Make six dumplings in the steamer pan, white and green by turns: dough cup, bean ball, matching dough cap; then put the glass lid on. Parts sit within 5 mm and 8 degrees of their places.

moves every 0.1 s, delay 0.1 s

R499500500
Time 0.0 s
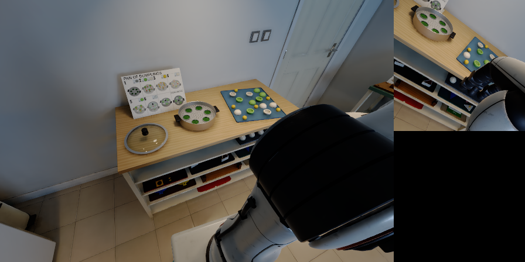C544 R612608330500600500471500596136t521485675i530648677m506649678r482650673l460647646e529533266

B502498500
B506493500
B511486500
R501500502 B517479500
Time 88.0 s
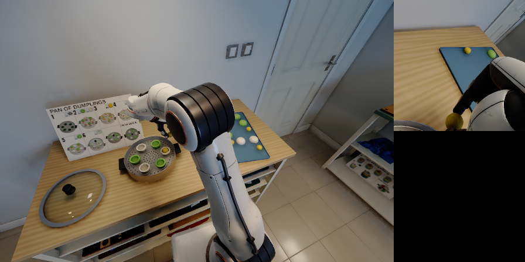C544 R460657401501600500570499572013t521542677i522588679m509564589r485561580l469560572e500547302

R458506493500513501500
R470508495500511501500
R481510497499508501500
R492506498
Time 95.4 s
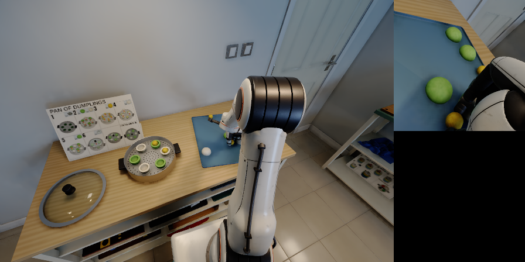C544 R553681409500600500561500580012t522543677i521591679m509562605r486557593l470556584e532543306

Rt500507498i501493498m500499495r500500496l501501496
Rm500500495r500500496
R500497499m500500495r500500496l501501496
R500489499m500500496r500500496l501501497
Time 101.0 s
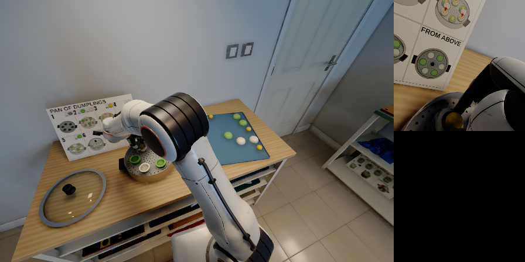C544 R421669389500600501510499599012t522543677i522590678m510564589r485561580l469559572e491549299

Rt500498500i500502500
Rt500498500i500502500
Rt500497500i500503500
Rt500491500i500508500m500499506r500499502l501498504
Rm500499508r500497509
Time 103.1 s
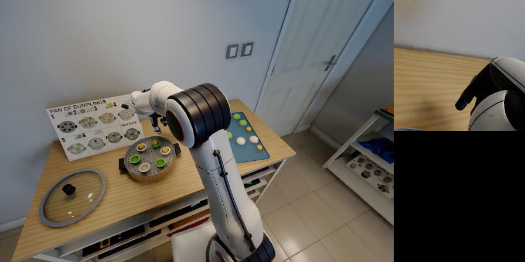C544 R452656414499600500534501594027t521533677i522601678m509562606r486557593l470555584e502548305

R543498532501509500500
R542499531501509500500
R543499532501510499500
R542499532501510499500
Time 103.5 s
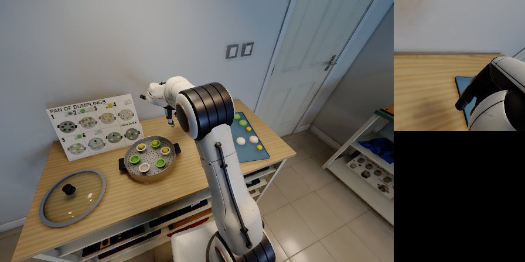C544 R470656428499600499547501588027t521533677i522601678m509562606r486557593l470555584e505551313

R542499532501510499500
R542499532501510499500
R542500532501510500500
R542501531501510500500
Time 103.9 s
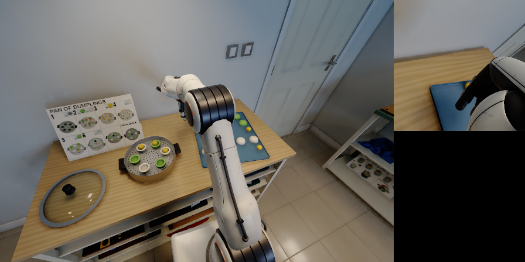C544 R489656443500600499560501580027t521533677i522601678m509562606r486557593l470555584e508557322

R542503531501509499500
R541505532501509499500
R541509532501510499500
R540513531501510499500
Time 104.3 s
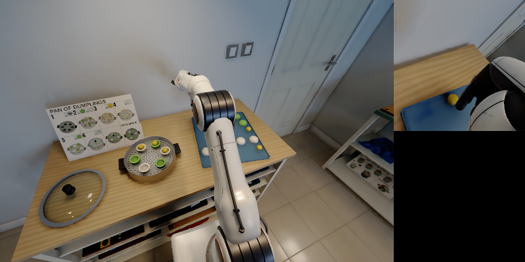C544 R506658457500600499571501571027t521533677i522601678m509562606r486557593l470555584e512567333

R537518528501510500500
R531524524501510500500
R522527517501508499500
R511524509501506499500
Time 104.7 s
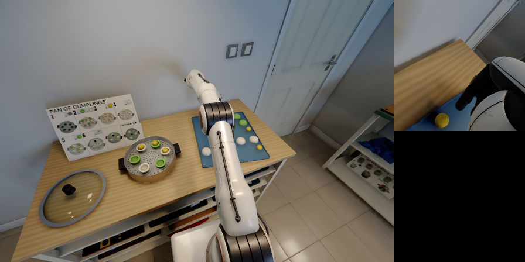C544 R522666469499600499581502559027t521533677i522601678m509562606r486557593l470555584e516585345

R503515502502504499500
hold
hold
R500499499500500500500
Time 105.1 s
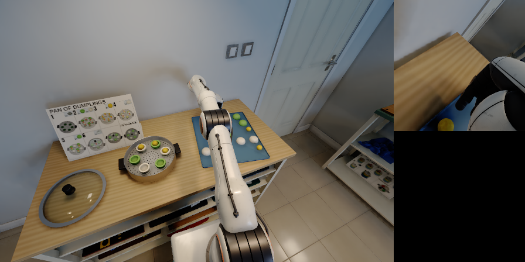C544 R525673472500600500584500553027t521533677i522601678m509562606r486557593l470555584e516592348

R500500499
hold
hold
hold
hold
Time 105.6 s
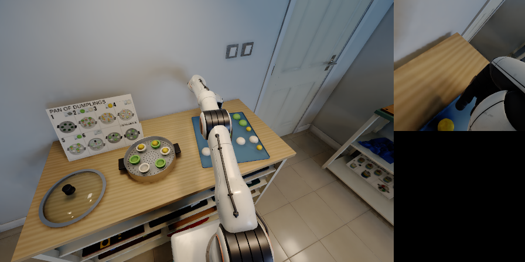C544 R525673472500600500585500553027t521533677i522601678m509562606r486557593l470555584e516593348

R499499499
hold
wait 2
R501510498t500506500i500496500
R502520497
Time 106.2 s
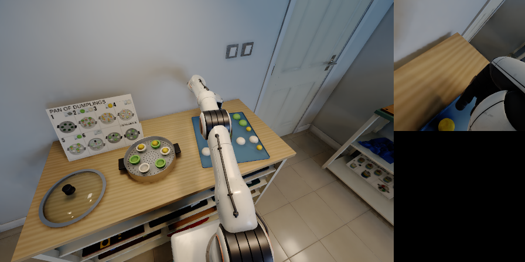C544 R525673472500600500585500553027t521533677i522601678m509562606r486557593l470555584e516593348

R502521498t500506500i500496500
R501512499t500505500i500495500
R501505499t500505500
Rt500505500i500495500
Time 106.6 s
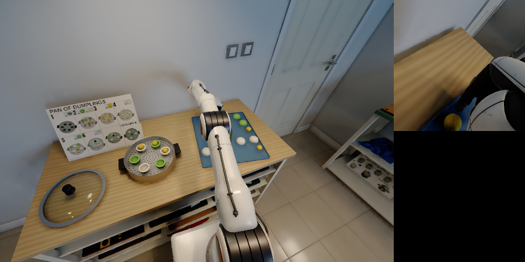C544 R525681471500600500585500553017t522540677i522596678m509562606r486557593l470555584e516595349

R500500499t500505500i500495500
Rt500501500i500495500
Rt500503499i500497499m500500499
Rt500507498i500494498m500500496r500501496l500501497
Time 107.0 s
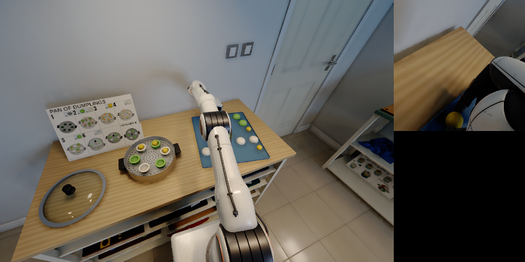C544 R525682472500600500585500553011t522544677i522591679m509562606r486557593l470555584e516595349

Rt500508498i500494498m500499495r500500496l501501496
R500497499t501509498i501493498m500500495r500500496l501501496
R500488498t501508498m500500495r500500496l501501496
R499477497500499500500m500500496r500501496
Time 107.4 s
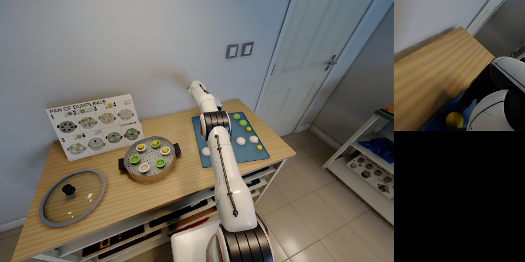C544 R525681471500600500585500553009t521545677i522590678m509562600r486557589l470557580e516595349

R493465492500495500500m500500496r500501496l500501497
R485458484500491500500m500500496r500501496l500501497
R475460475500488500500m500500496r500501496l500501497
R468469468500486500500m500500496r500501496l500501497
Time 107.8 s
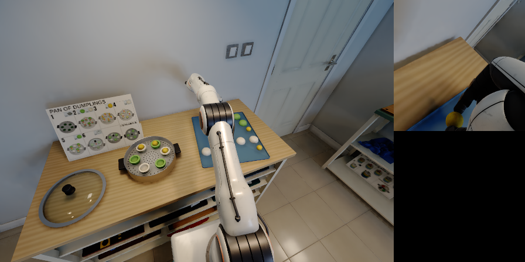C544 R521666467500600500579500561009t522546677i522591678m510562594r486558583l469558576e516583344

R464480465500486500500m500501496l500501497
R463486464500486500500r499502498
R462490463499486500500m500502498
R461492461499486501500
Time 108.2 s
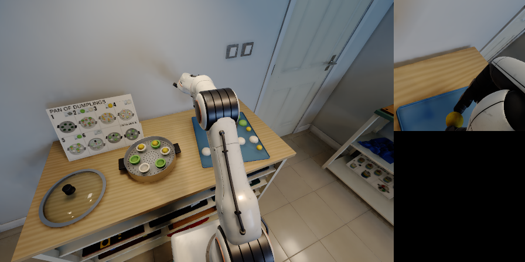C544 R505658452501600501564499577010t522546677i522591678m510563590r486560580l469559572e513563329

R461496462499486501500
R460498462499486501500
R461499463499486501500
R461499463499486501500
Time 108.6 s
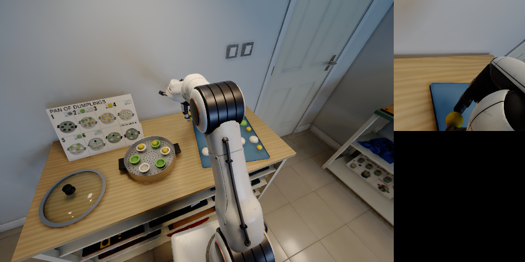C544 R487657436500600501546499589010t522546677i522591678m510564589r485560580l469559572e511551316

R461499462499486501500
R461499462499486501500
R460499462499486501500
R460499463499486501500
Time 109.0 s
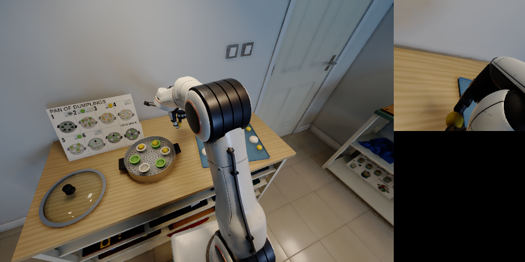C544 R470657419500600501526499597010t522546677i522591678m510564589r485560580l469559572e510545305

R461500463499485500500
R462500463499485500500
R460499463498486501500
R460499463498486501500
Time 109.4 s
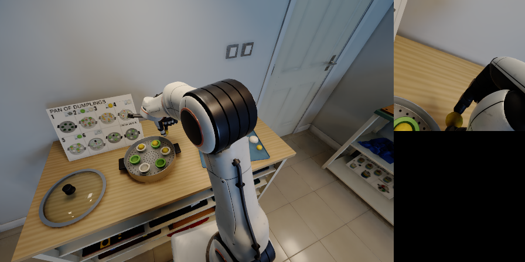C544 R453657403501600501504499600010t522546676i522591678m510564589r485560580l469559572e509541296

R461500463499486501500
R460501462499485501500
R460501462499485501500
R461502463499486501500
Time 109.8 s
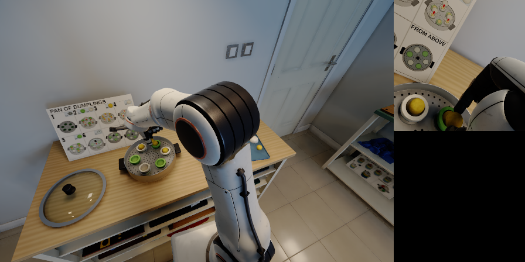C544 R436657387501600501483499598010t522546676i522591678m510564589r485560580l469559572e508540290

R463503465499486501500
R466505468499486501500
R474507476499488501500
R484508485499492501500
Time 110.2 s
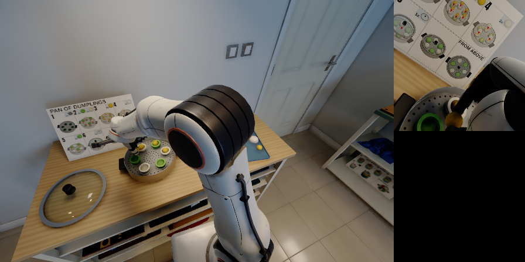C544 R421659372501600501463499593010t522546676i522591678m510564589r485560580l469559572e506539287

R493505494499496502500
R498501499
hold
R501499500
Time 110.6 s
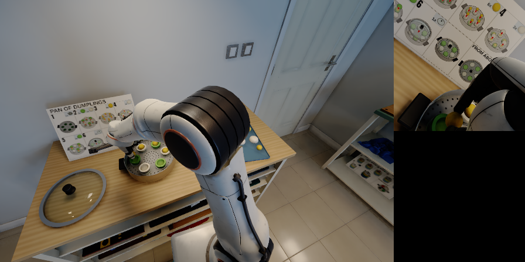C544 R417661369500600500458500591010t522546676i522591678m510564589r485560580l469559572e504540287

R501500500
R502506499
R503513498
R503515498
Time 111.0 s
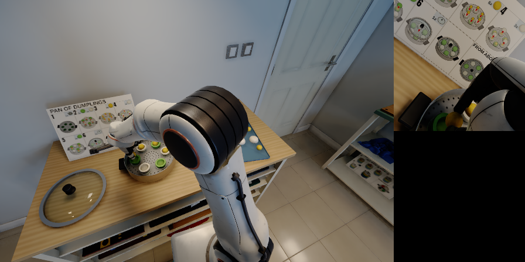C544 R418663369500600500458500591010t522546676i522591678m510564589r485560580l469559572e504540287

R503512499
R502508500
R501504500
R501501499
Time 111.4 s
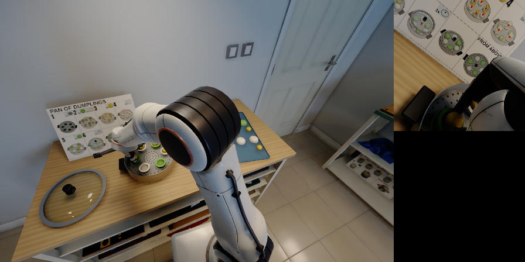C544 R418669369500600500458500591010t522546676i522591678m510564589r485560580l469559572e502541289

hold
hold
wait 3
R502499500
R502499501
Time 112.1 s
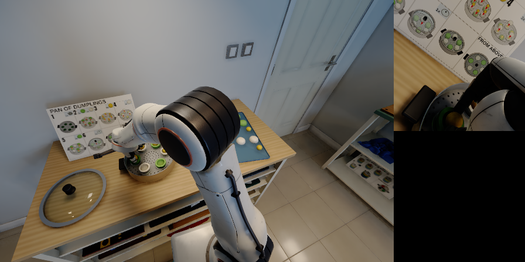C544 R418669369499600500458500591010t522546676i522591678m510564589r485560580l469559572e502541289

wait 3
Rt500503499i500496499
Rt500499500i500499500
Ri500501500
Rt500499500i500502500
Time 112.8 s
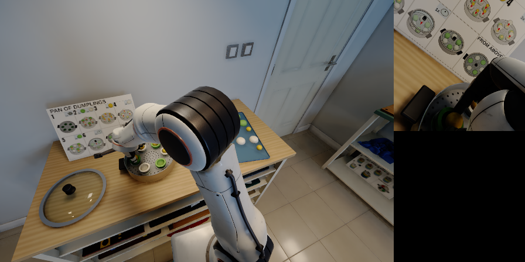C544 R418669369499600500458500591012t521544677i522591678m510564589r485560580l469559572e502541289

Rt500498500i500503500
Rt500496500i500504500m500499502r500499501l500499501
Rt500490500i500508500m500497505r500500505l501498505
Rt500491500i500506500m499497510r500499505l500498504
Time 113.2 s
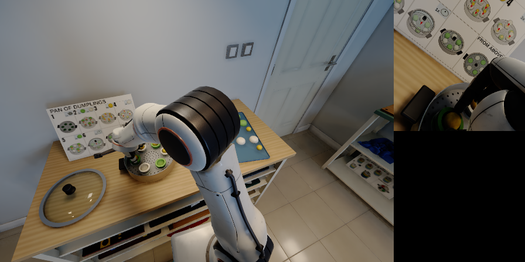C544 R418669369499600500458500591017t521541677i522595678m510563590r486560581l469559573e502541289

Rm499498510r500498509l501498507
Rm499500509r500498507l500500505
R502493499m500502505r500499507l500500504
R504483499m500501503r500500503l501500502
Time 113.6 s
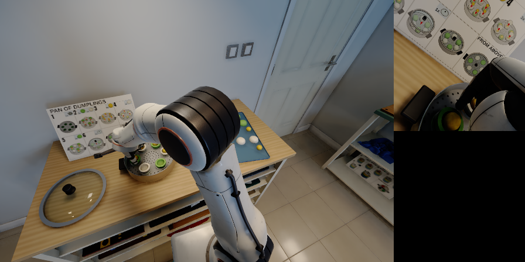C544 R418669369500600500458500591026t521533677i522601678m509561603r486557591l469557581e502541289

R515476502m500501502r500500502l501500502
R533477505l501500502
R548481507499499500500l500499502
R554487507m500500501
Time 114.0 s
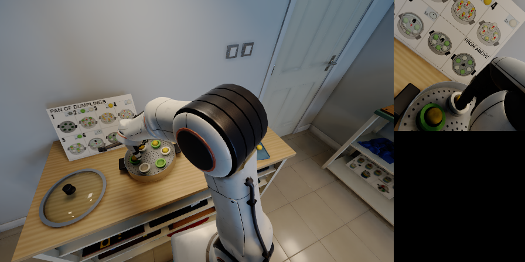C544 R428660371499600500458499591027t521533677i522601678m509562605r486557593l469557584e509538285

R556492508500499499500l501499501
R556496509500499499500
R555498509
R553498508
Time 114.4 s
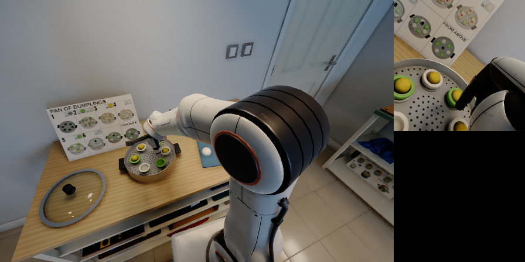C544 R451657375499600500456499590027t521533677i522601678m509562605r486557594l470555585e521535278

R550498507500499499500
R549499507
R548499508499499499500
R548500508499499499500
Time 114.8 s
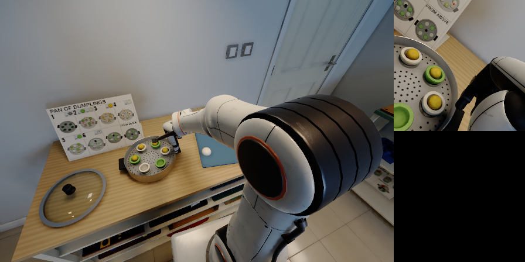C544 R472656378499600500456499590027t521533677i522601678m509562605r486557594l470555585e527534273

R549500508500499499500
R551500508
R554500509500499499500
R556501509
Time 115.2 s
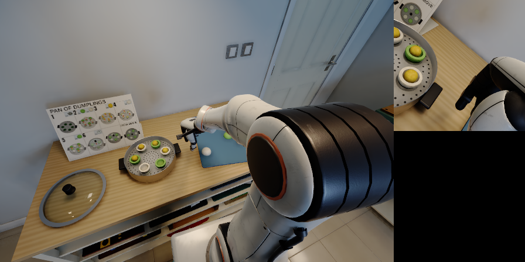C544 R494656382499600500455500589027t521533677i522601678m509562605r486557594l470555585e529534271

R556501509500499499500
R556500509
R555500509500499498500
R556501509
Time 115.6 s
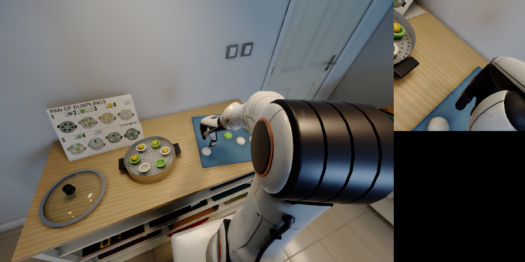C544 R518656386498600500454499589027t521533677i522601678m509562605r486557594l470555585e530534273

R556501509499499499500
R556500509499499499500
R556500509
R555501509500499498500
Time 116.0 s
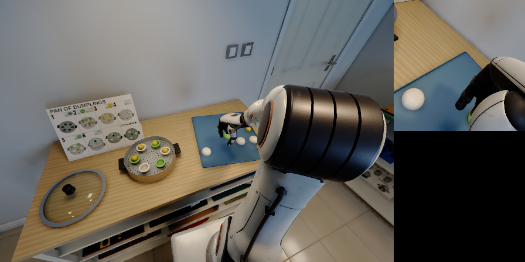C544 R542656391499600500452499588027t521533677i522601678m509562605r486557594l470555585e534535281

R555502509
R556504509
R555506508499499499500
R554509508
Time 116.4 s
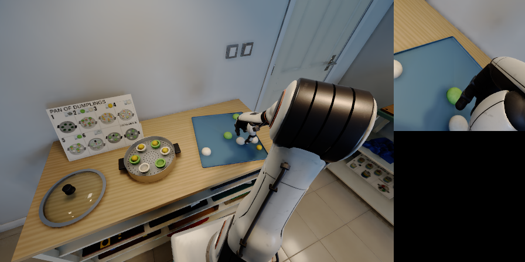C544 R566657395499600500451500587027t521533677i522601678m509562605r486557594l470555585e542538290

R553512509
R548518508500500499500
R541525506501499499500
R528527504
